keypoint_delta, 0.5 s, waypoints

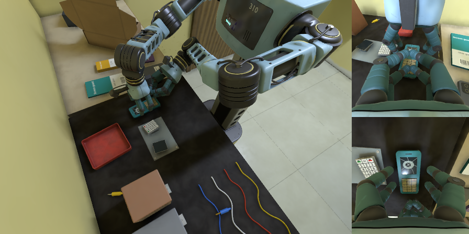R -112 553 373, 0 100 0, -54 0 84, 63, tips 19 -40 131, 19 39 131, -19 39 131, -19 -39 131. L -64 527 409, -67 44 -60, -67 0 75, 0, tips 19 5 130, 19 -8 130, -19 -7 130, -19 7 130. Base. Camera 597, 4 87 49, 100 -4 0

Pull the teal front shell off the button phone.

R498528500504499495499500502t500501500i500500500m500500500r500500500 L478531478500500501500500501t500498499i500504499m500503499r500497499 B500500500
